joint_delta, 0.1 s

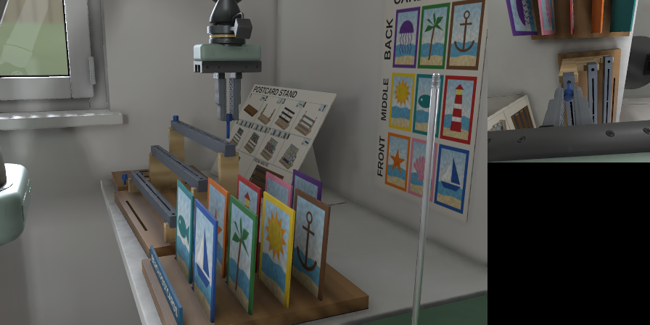R joints 26 19 7 101 -3 60 69, 501 -171 248, 0 0 -100, -100 -5 0, 12. Torso joints 461. Base. Camera 226 -974 348, 35 91 -22, 93 -35 0

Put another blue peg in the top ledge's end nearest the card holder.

R499502500507500491502488 B500500500
